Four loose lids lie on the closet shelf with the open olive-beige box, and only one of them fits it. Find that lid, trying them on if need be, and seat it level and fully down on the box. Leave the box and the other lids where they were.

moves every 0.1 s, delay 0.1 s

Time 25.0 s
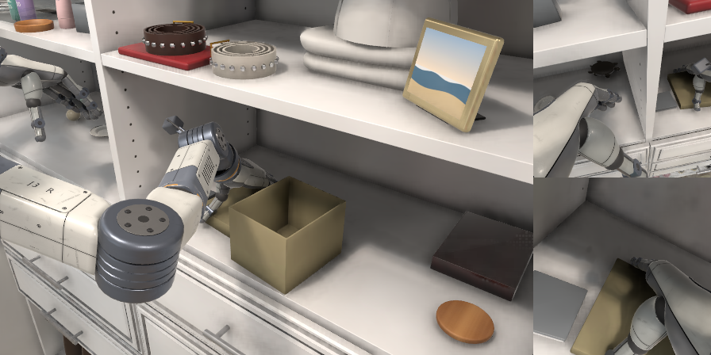C528 R478620434487598517569497572096t515463606i524633608m504635617r484635607l463621588e463570338 L411576438543588479451503413096t515512623i521394624m504394625r487393622l472396602e344543484

R470503470
R473503473
R476503477499499501500
R480503481
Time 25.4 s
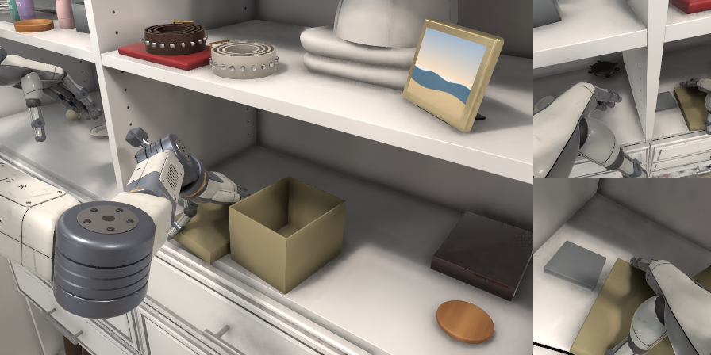C528 R467620423486598517569498572096t516463606i524633608m504635617r484635607l463621588e459562328 L411576438543588479451503413096t515512623i521394624m504394625r487393622l472396602e344543484

R484503484
R489503489
R494503494
hold
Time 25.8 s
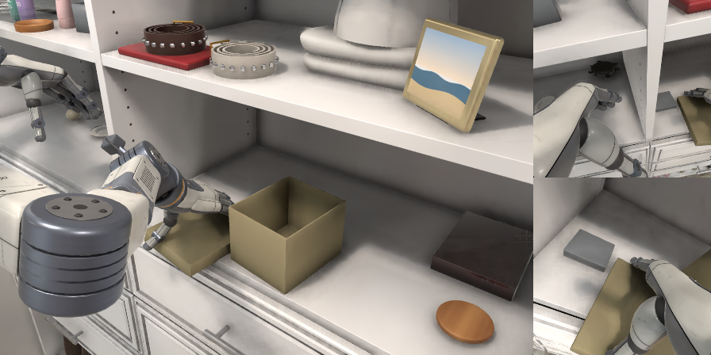C528 R461620417486598516569498573096t516463606i524633608m504636616r484635607l463621588e458559325 L411576438543588479451503413096t515512623i521394624m504394625r487393622l472396602e344543484

hold
Ri501502498m500505496r499504496l499501499
hold
Ri502502498m500505496r498504496
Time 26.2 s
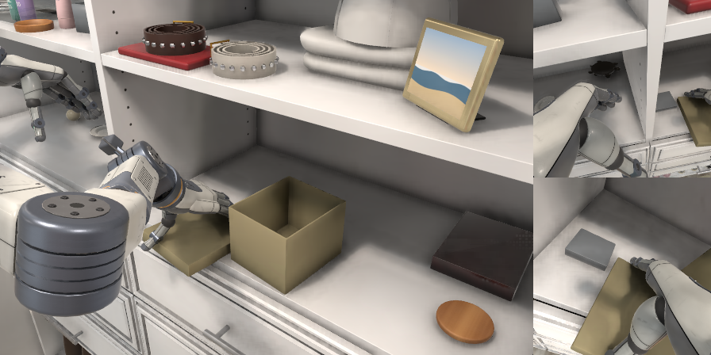C528 R461620417485598516569498573096t516463606i525633608m504640613r483638604l463622588e458558325 L411576438543588479451503413096t515512623i521394624m504394625r487393622l472396602e344543484

Rm500504497r499503497l499501499
Ri502502498r500501499l499501499
hold
Ri500502498l500501498
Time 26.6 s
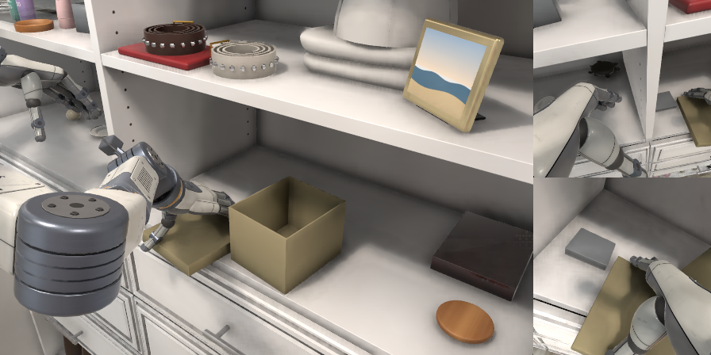C528 R461620417485598516569498572096t516463606i527635607m504644610r482640602l462623586e457558325 L411576438543588479451503413096t515512623i521394624m504394625r487393622l472396602e344543484

hold
hold
R500490500
R499479499500501501500
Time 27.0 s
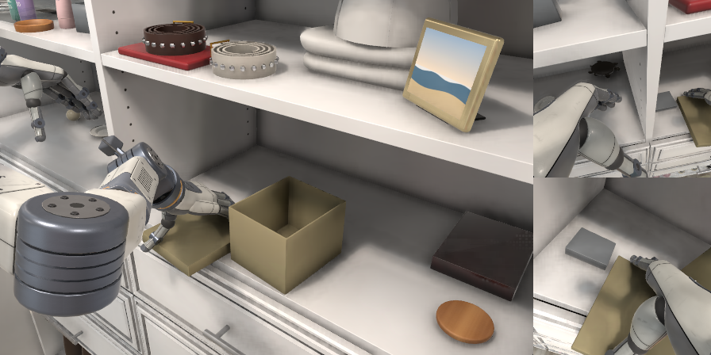C528 R461619417485598516569499572096t515463606i526634607m504644610r482640602l463621588e457558324 L411576438543588479451503413096t515512623i521394624m504394625r487393622l472396602e344543484

R494470495501503508500i499502498m500501500l499501499
R488467490501507516500r500501499
R486471489501508517500i500502498m500501499
R491485494501504510500m500502498l500501498
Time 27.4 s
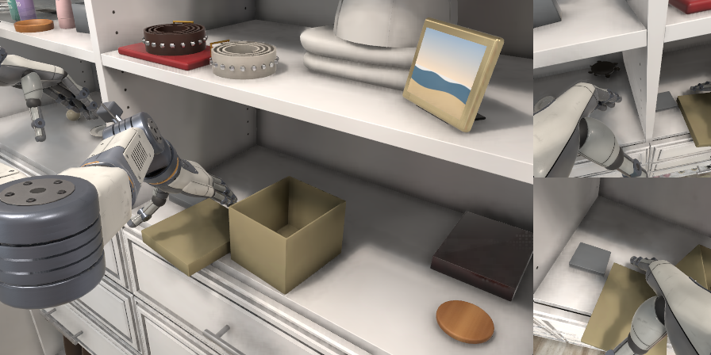C528 R456606414470593519574510566096t515463606i525634607m504645610r482641602l462622587e454551320 L411576438543588479451503413096t515512623i521394624m504394625r487393622l472396602e344543484

hold
Rm500501500
R500500500i500502498l500501498
Rt500501501i500500501m500499501
Rt500506507i499492507m501492506r501487510l500499501
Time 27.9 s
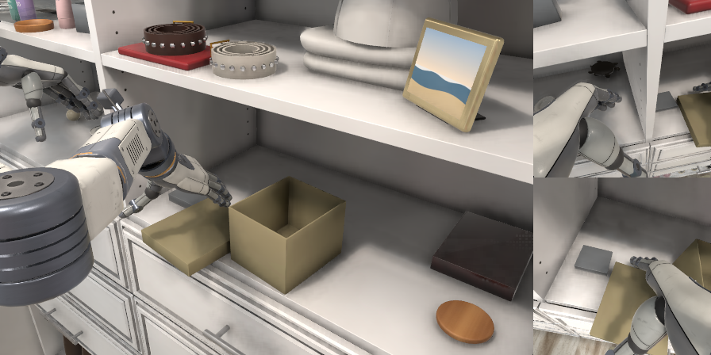C528 R455605413467592520574512566096t515463606i525633608m504646609r482641601l463620589e453550319 L411576438543588479451503413096t515512623i521394624m504394625r487393622l472396602e344543484

Rt500514512i499482512m502482511r503442519l503477514
Rt500519514i499476514m502469514r506407492l512438511
Rt501518511i499482510m501469511r507417459l516423480
Rt502512506i499489505r502457451l511445459
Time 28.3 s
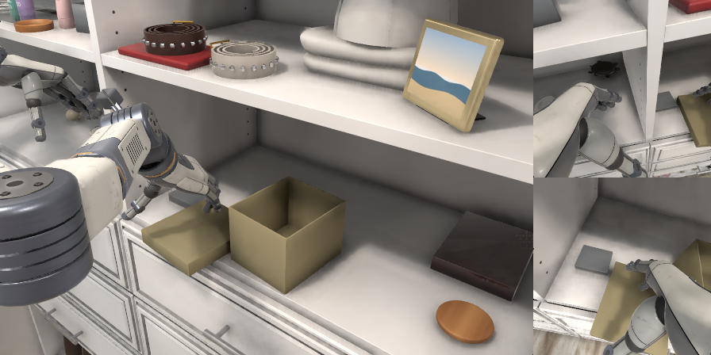C528 R455605413467592520574512566096t515476617i525617619m506628620r488583619l468593605e453550319 L411576438543588479451503413096t515512623i521394624m504394625r487393622l472396602e344543484

Rt500506502m500490501r500491470l505479463
Rr500499492
Rt499503501i500496501m500497500r500500495l500501493
R497494498501502504500t500514501i500484501m500488500l500501496
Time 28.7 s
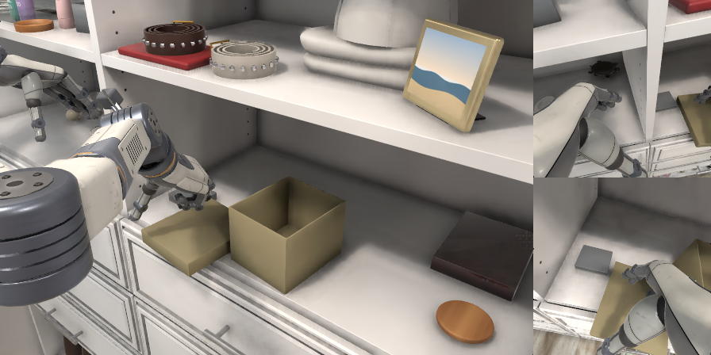C528 R455605413467592520574512566096t515488623i524606624m506606625r489540570l479538563e453550319 L411576438543588479451503413096t515512623i521394624m504394625r487393622l472396602e344543484

R492487494501505509500t500516501i500484501m500487500
R487480489501508516500t500513500i500487500m500488500
R483476484501511522500t500511500i500488500m500488500
R481475480501516527500t500513500i500488500m500488500
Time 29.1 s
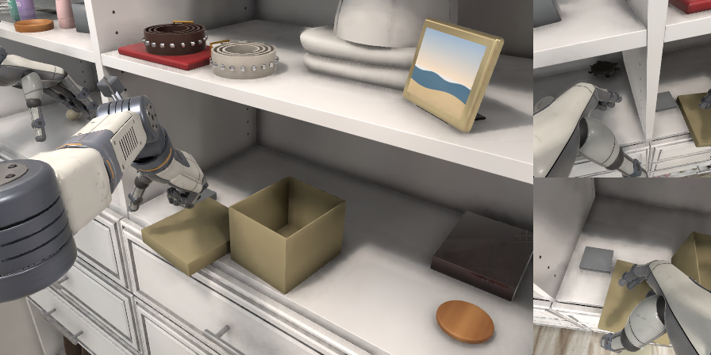C528 R451598410454585525577525559071t515504624i524588625m506592625r490540567l479539560e447544314 L411576438543588479451503413096t515512623i521394624m504394625r487393622l472396602e344543484

R481478477499519531500t500507500i500495500m500488500
R484483475498521534500t500504500i500496500m500495500e472494481
R487488476497521534500t500498500i500499500e476504483
R490492478496521535500t500504500i500497500m500499500r500501499l500500499e480504487
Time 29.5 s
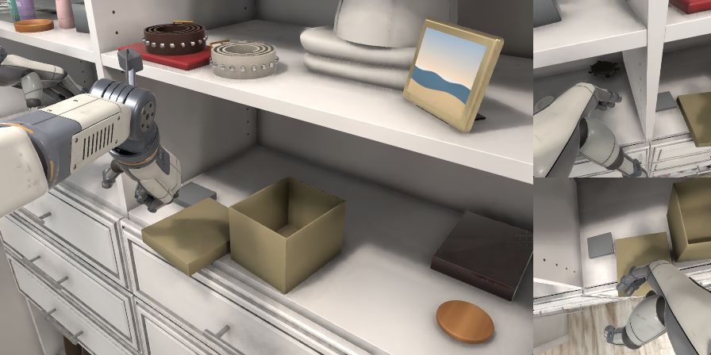C528 R443588401431559542572560535052t515513624i524579625m506580625r490540567l479539560e435541306 L411576438543588479451503413096t515512623i521394624m504394625r487393622l472396602e344543484

R492495480496520535500t500499500i501500500m501500500e483501491
R494498482496518536500t500505500i500498500m500497500e487500493
R496500484496516536500t500501500i500499500m500499500l501500500e493501496
R497502486495515537500t500506500i499497500m500497500l501500500e498503498
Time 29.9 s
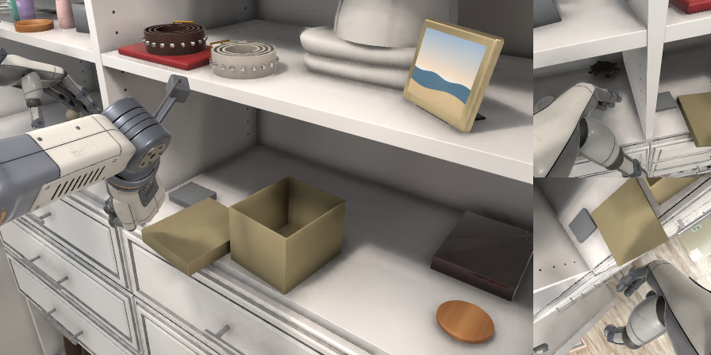C528 R439585394424528559544588516050t515514624i524578625m506579625r490541566l478539559e430541303 L411576438543588479451503413096t515512623i521394624m504394625r487393622l472396602e344543484

R497504489495513537500t499500500i500501500m500499500
R498505492495511537500i500501500
R499506493495509537500t500498500m500501500
R499507495495508538500
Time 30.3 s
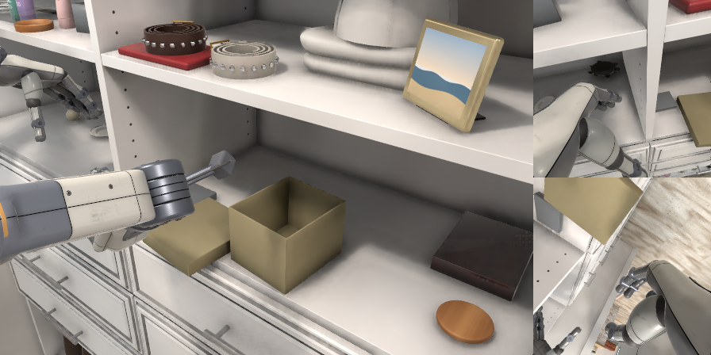C528 R439585389435488575485599504046t515516624i524577625m506577625r490541566l479539559e432542304 L411576438543588479451503413096t515512623i521394624m504394625r487393622l472396602e344543484

R498508497495507538500
R498509498494506538500
R499510498494505539500
R499510498494504538500
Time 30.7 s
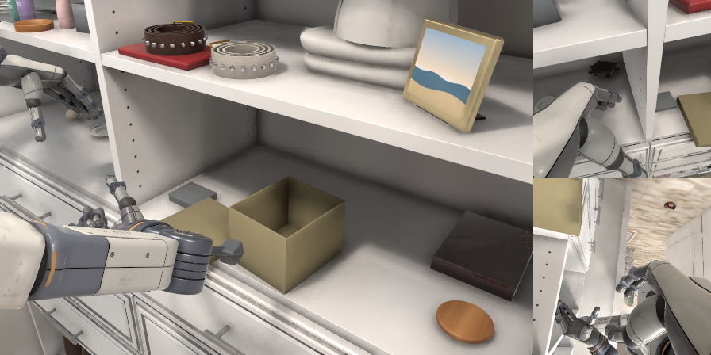C528 R439588388459463583434575500047t515516624i524577625m506578625r490541566l479539559e440545308 L411576438543588479451503413096t515512623i521394624m504394625r487393622l472396602e344542484

R499509499493504538500
R500509499493504538500
R500509498493505538500
R501508498492505538500
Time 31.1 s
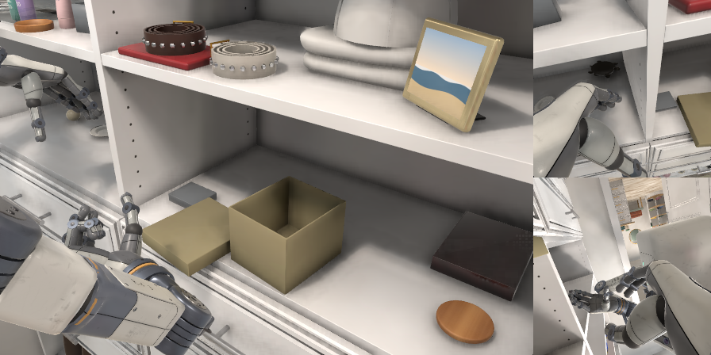C528 R440592388489457590403526501047t515516624i524577625m506578625r490541566l479539559e447550313 L411576438543588479451503413096t515512623i521394624m504394625r487393622l472396602e344542484

R502507498492505538500
R504507498493505538500
R505507498494505539500
R506507499494505538500
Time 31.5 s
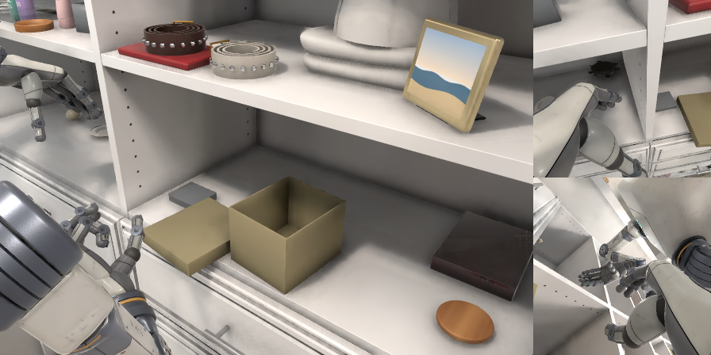C528 R442595387519470594405469509047t515516624i524577625m506578625r490541566l479539559e451554317 L411576438543588479451503413096t515512623i521394624m504394625r487393622l472396602e344542484

R507507500495505538500
R509507501496506538500
R510508503497506539500
R510510504499506539500
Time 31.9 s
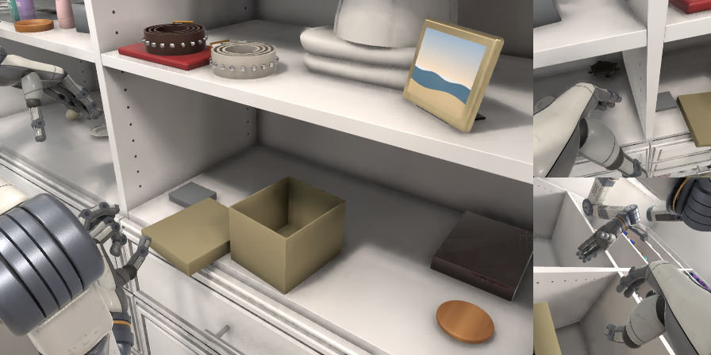C528 R446599387538495592439424521047t515516624i524577625m506578625r490541566l479539559e453557319 L411576438543588479451503413096t515512623i521394624m504394625r487393622l472396602e344542484

R510511505500505539500
R509512505501505539500
R508513505502506538500
R505510503502504526500
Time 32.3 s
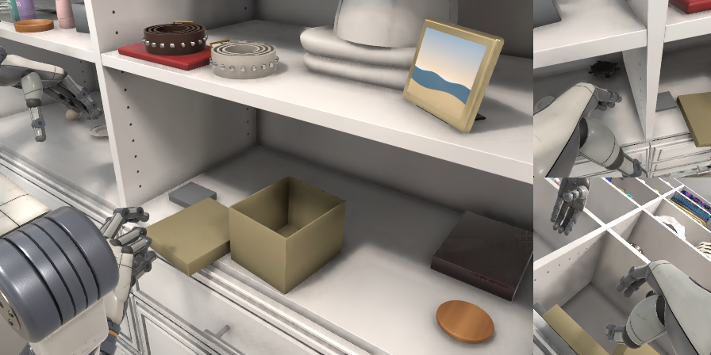C528 R451605389541519589494403523047t515516624i524577625m506578625r490541566l479539559e455562321 L411576438543588479451503413096t515512623i521394624m504394625r487393622l472396602e344542484

R502504501501502510500
hold
R500500500500500500500
hold
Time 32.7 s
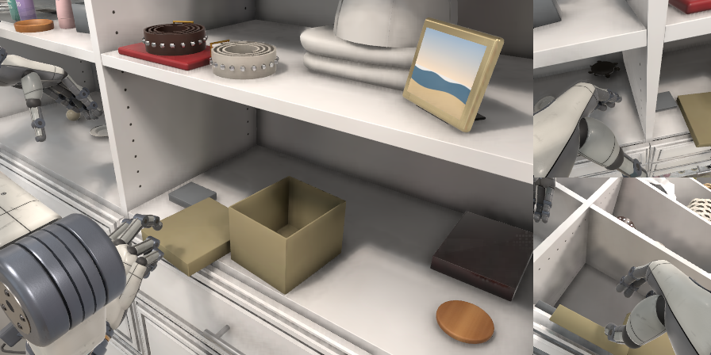C528 R451607390540524588511403522047t515516624i524577625m506578625r490541566l479539559e455562321 L411576438543588479451503413096t515512623i521394624m504394625r487393622l472396602e344542484

hold
R500506501503500498500
R500514501507499496500
R501519502510499495500
R501521503511499495500e501537518
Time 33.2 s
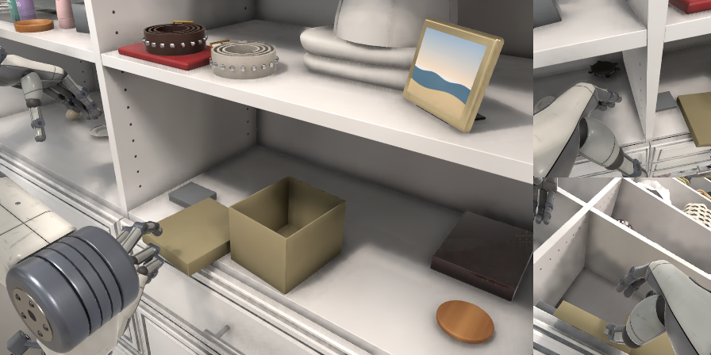C528 R451611390540516590507401515047t515516624i524577625m506578625r490541566l479539559e456568324 L411576438543588479451503413096t515512623i521394624m504394625r487393622l472396602e344542484

R502519507511499495500e494535510
R503516510512499495500e488534504
R505509511510500495500e489525502
R506502511506500497500e494514503
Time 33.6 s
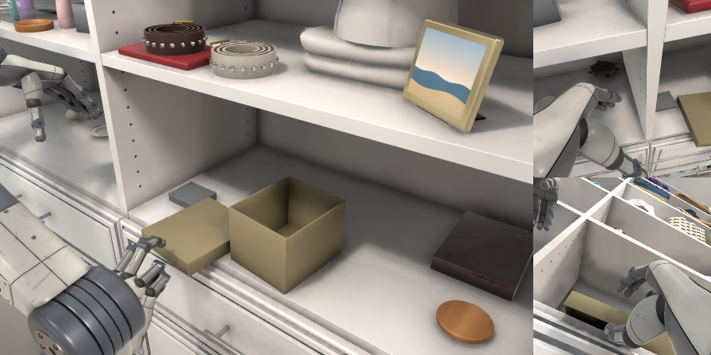C528 R453618394539495592498400496047t515516624i524577625m506578625r490541566l479539559e453586330 L411576438543588479451503413096t515512623i521394624m504394625r487393622l472396602e344543484

R506498512503500498500e498506502
R505497510e499502501
R503496508501500500500e500500500
R503495508e500499499
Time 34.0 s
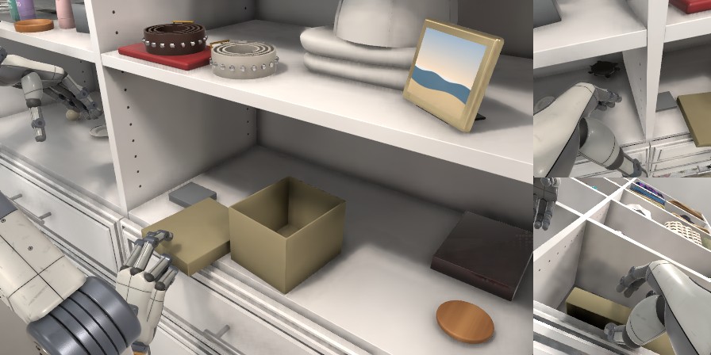C528 R455617398539491592496400492047t515516624i524577625m506578625r490541566l479539559e452587331 L411576438543588479451503413096t515512623i521394624m504394625r487393622l472396602e344543484

R503495509
R504495508
R503497506
hold
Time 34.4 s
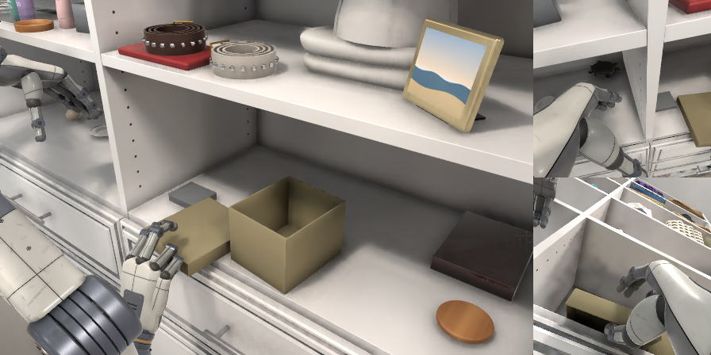C528 R456615402539491592496400492047t515516624i524577625m506578625r490541566l479539559e453587331 L411576438543588479451503413096t515512623i521394624m504394625r487393622l472396602e344543484

hold
Rt500503500i500498500m500498500
Rt500505500i500495500m500495500
Rt500505500
Rt500505500i500495500m500495500
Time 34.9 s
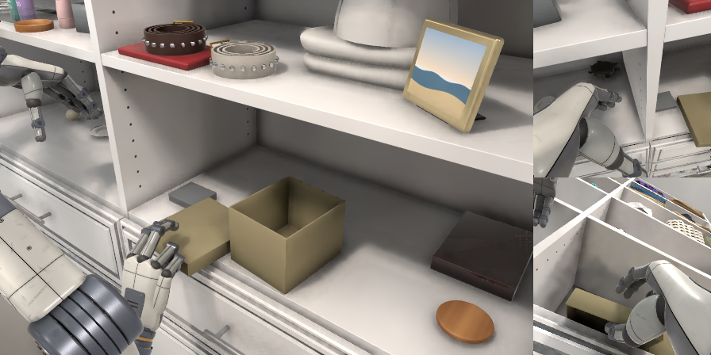C528 R456615402539491592496400492039t515519624i524573625m506574625r490541566l479539559e453587331 L411576438543588479451503413096t515512623i521394624m504394625r487393622l472396602e344543484

Rt500504500i500495500m500495500
Rt500504500i500495500m500495500
Rt500504500i500495500m500495500
Rt500505500i500495500m500495500
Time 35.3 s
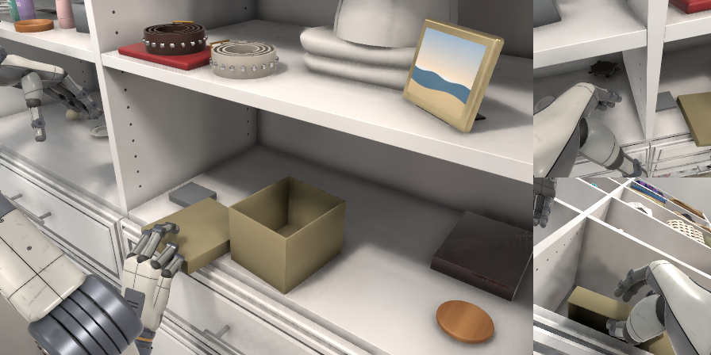C528 R456615402539491592496400492029t515524625i524568625m506568625r490541566l479539559e453587331 L411576438543588479451503413096t515512623i521394624m504394625r487393622l472396602e344543484

Rt500505500i500495500m500495500
Rt500505500i500495500m500495500
Rt500505500i500495500m500495500
Rt500505500i500495500m500495500
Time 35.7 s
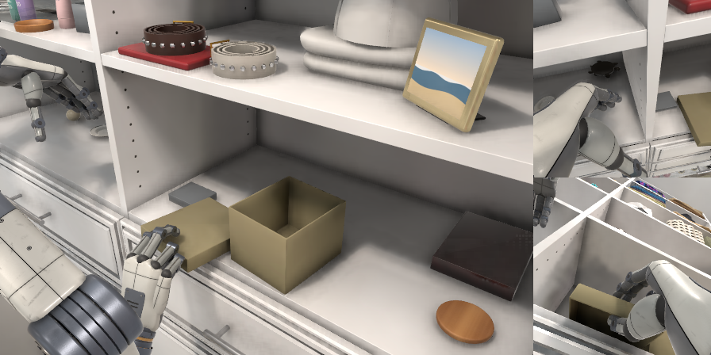C528 R456615402539491592496400492018t515529625i524561625m506562625r490541566l479539559e453587331 L411576438543588479451503413096t515512623i521394624m504394625r487393622l472396602e344543484

Rt500505500i500495500m500495500
Rt500501500i500494500m500495500
Rt500502499i500498499m500499499
Rt500510497i499496498m500497498r500500499
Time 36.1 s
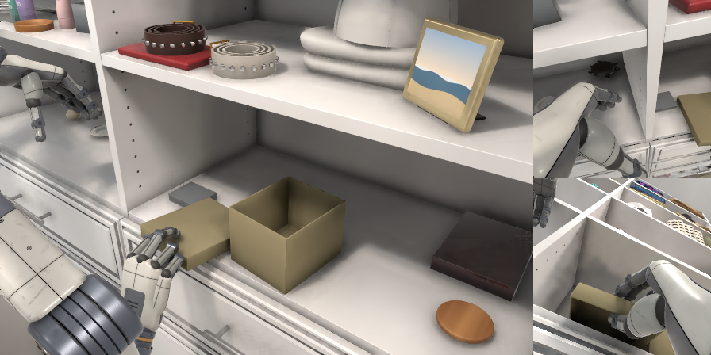C528 R456615402539491592496400492013t515530625i524558626m506558626r490541566l479539559e453587331 L411576438543588479451503413096t515512623i521394624m504394625r487393622l472396602e344543484

Rt501518494i498494497m500495497r500500497l500500497
Rt502520493i498491496m500492496
Rt502516495i498490496r500500497
R500500500t501512497i498489496m499491496r500500497l501501498
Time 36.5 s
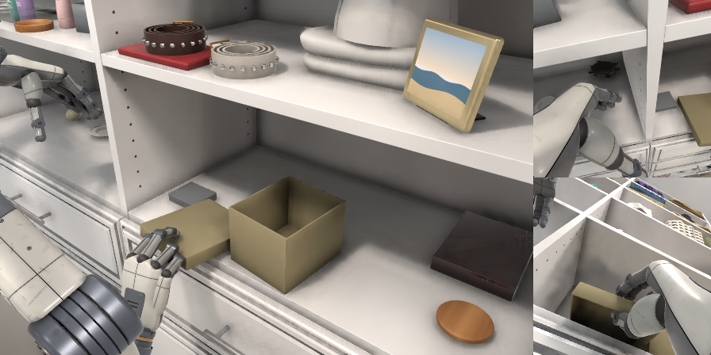C528 R456615402539491592496400491004t516539622i523558625m507558625r490540563l479539556e453587331 L411576438543588479451503413096t515512623i521394624m504394625r487393622l472396602e344543484

Rt501509497l501501498
Rr500500497l501501498
Rt501509497l500500498
Rr500501497l500500498
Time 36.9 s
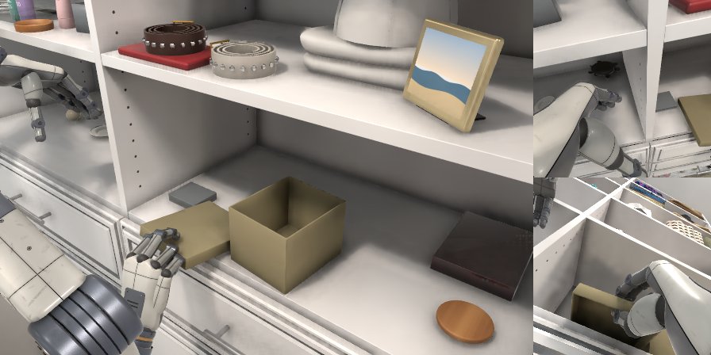C528 R456615402539490592496400491001t516540622i523556625m506556624r490540560l479540554e453587331 L411576438543588479451503413096t515512623i521394624m504394625r487393622l472396602e344543484

hold
Ri499492497r500501498l500501498
hold
hold
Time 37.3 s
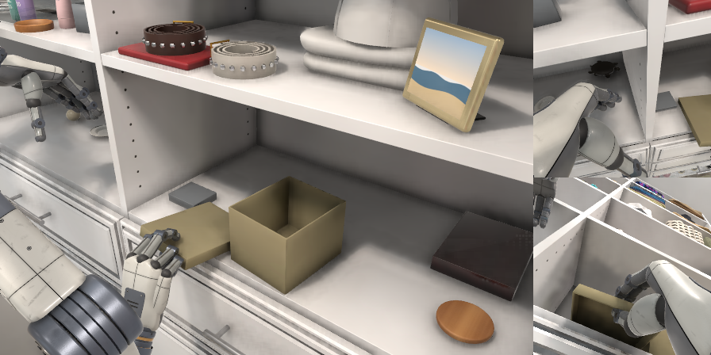C528 R456615402539491592496400492000t516540622i523555624m506555624r490541557l478541552e453587331 L411576438543588479451503413096t515512623i521394624m504394625r487393622l472396602e344543484

R500492500t500509497m500494497r500501499l500501499
R500482500
R500470500
R500462499
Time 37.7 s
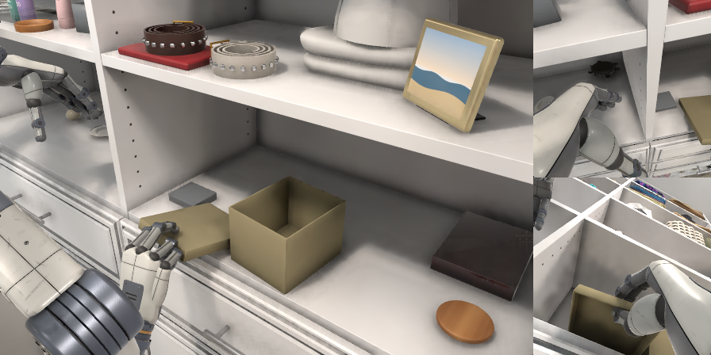C528 R456610402539491592496400492000t516540622i523554624m506554623r490542556l478542551e454584329 L411576438543588479451503413096t515512623i521394624m504394625r487393622l472396602e344543484

R501455499
R503451498500500499500
R511452494
R521457488500501499500
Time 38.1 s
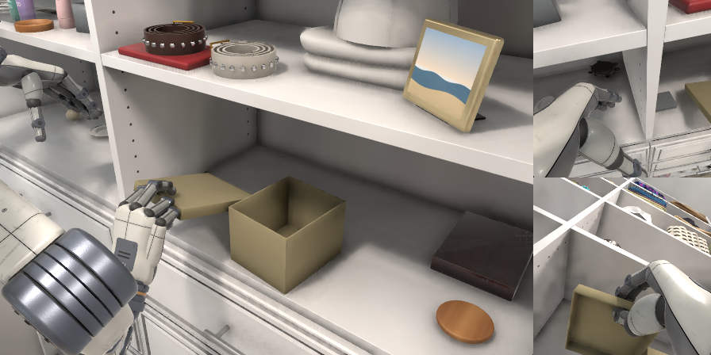C528 R459587401540492591496400493000t516540622i523554624m506553623r490542556l478542551e456563322 L411576438543588479451503413096t515512623i521394624m504394625r487393622l472396602e344543484

R531469483
R539482480501501499500t500510497i498492497r499501499
R540491480
R537497481501501499500
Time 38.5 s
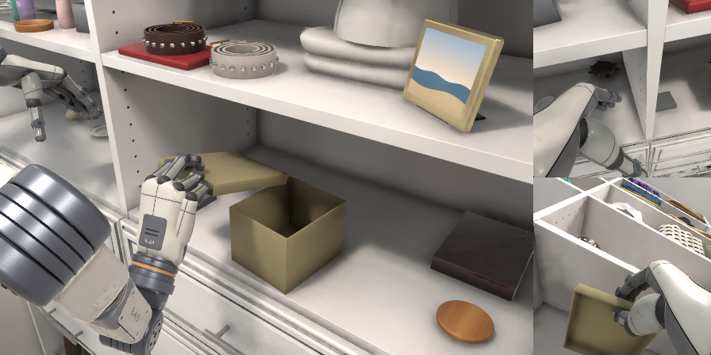C528 R474578393540492591495400493000t515540623i523554624m506553623r490543556l478542551e454550320 L411576438543588479451503413096t515512623i521394624m504394625r487393622l472396602e344543484

R532500483500501499500
R528500486500501499500
R523500489
R518501491
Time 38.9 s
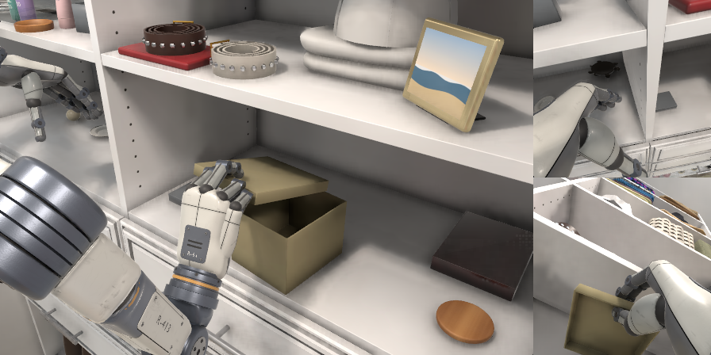C528 R485578387541491591493400493000t515540623i522554624m506553623r489543556l478542551e453549320 L411576438543588479451503413096t515512623i521394624m504394625r487393622l472396602e344543484

R511501494500501500500
hold
R501500500500501500500
hold
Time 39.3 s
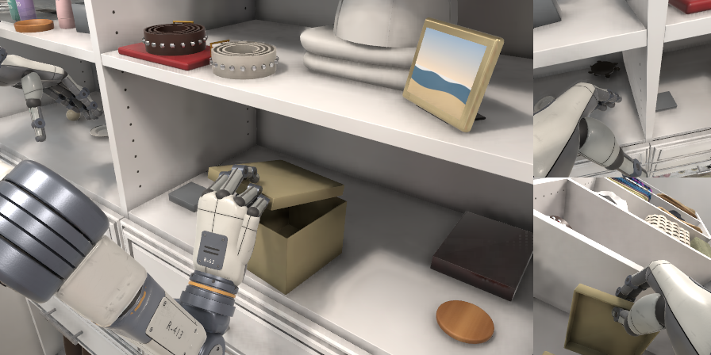C528 R489578385541491591493400493000t515540623i522554624m506553623r489543556l478542551e454550320 L411576438543588479451503413096t515512623i521394624m504394625r487393622l472396602e344543484

hold
R500505501502499501500
R500512502504497502500
R500513502504497502500
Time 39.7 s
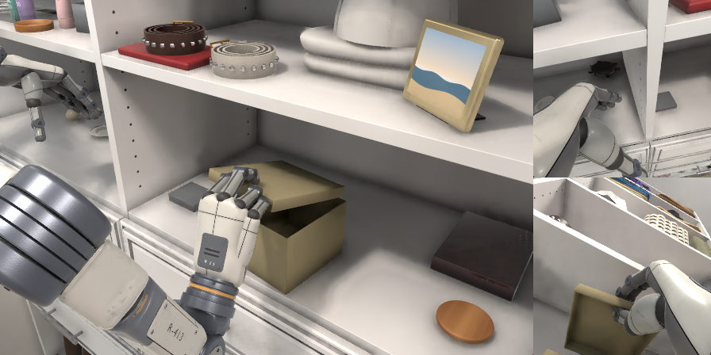C528 R489579385541490591494401491000t515540623i522554624m506553623r489543556l478542551e454551320 L411576438543588479451503413096t515512623i521394624m504394625r487393622l472396602e344543484

R501510501
R500506500500500500500
R500504499
R500503500
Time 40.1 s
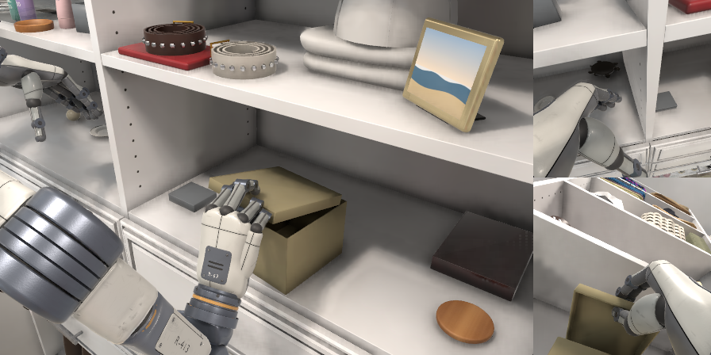C528 R489583386539488591496401489000t515540623i522554624m506553623r489543556l478542551e455557321 L411576438543588479451503413096t515512623i521394624m504394625r487393622l472396602e344543484

hold
R500500500
hold
Rt499509497i499492497m499495498
Rt500504499i500496499m500498499
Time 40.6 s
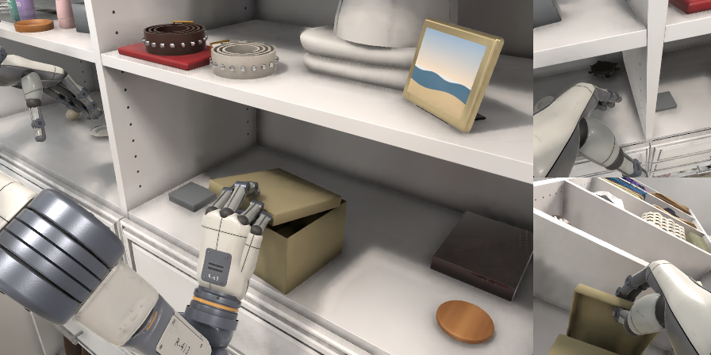C528 R490584386539488591496401489000t515540623i522554624m506553623r489543556l478542551e455557321 L411576438543588479451503413096t515512623i521394624m504394625r487393622l472396602e344543484

Rt500499500i500501500m500501500
Rt500498500i500503500m500503500
Rt500496500i500505500m500504500
R500501499498500501500t500485501i501513500m500515501r500499502l500499501
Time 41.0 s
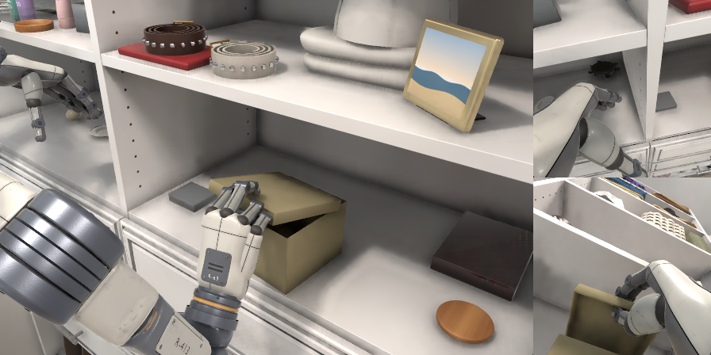C528 R490584386539488591496401489003t515538623i523556625m506556624r489543556l478542551e455557321 L411576438543588479451503413096t515512623i521394624m504394625r487393622l472396602e344543484

R499503499495500502500t500471501i500521501m500524501r500498506l501497503
R499506499494500502500t500464501i500529502m500528502r500499504l501498506
R499507499494500502500t500474500i500526500m500525500r500499507l501499504
R499507499494500503500m500516500l500500502
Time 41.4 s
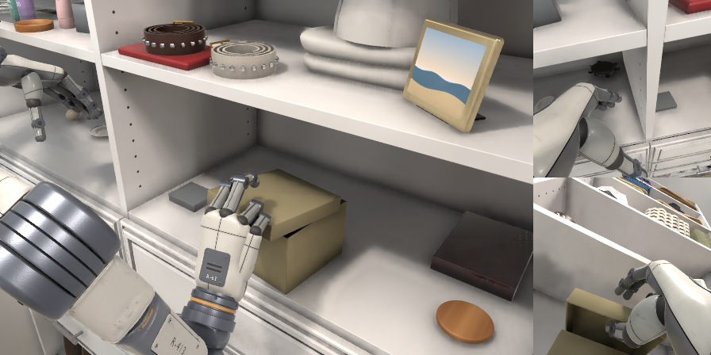C528 R489586385539495592498400496061t515507625i523583627m506582626r490541560l478540555e455555321 L411576438543588479451503413096t515512623i521394624m504394625r487393622l472396602e344543484

R499507500493500503500r500499505l500500502
R500507500493500503500r500500502
R500507500494500503500i500501500
R500506500494500503500r500500501l500500502
